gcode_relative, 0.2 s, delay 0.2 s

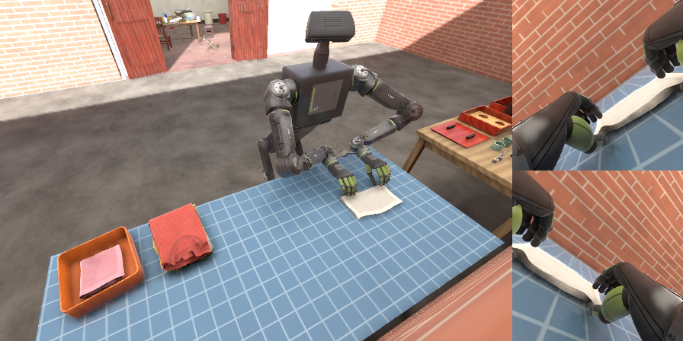R 407 -16 814, 67 -4 -74, 74 -5 67, 27, tips 15 26 125, 21 68 126, 4 68 125, -12 68 122, -28 69 109. L 417 145 816, 66 -5 -75, -75 5 -66, 27, tips 15 -26 124, 21 -68 125, 4 -68 125, -13 -68 122, -27 -70 110. Base. Camera 878 -704 1607, -67 31 -68, 42 91 0

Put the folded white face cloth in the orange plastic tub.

T1 G91 G1 X-7.8 Y0.8 Z4.6 A0.1 B1.0 C0.0 S26.2
T2 G91 G1 X-8.5 Y1.5 Z5.1 A0.1 B1.0 C0.0 S25.8
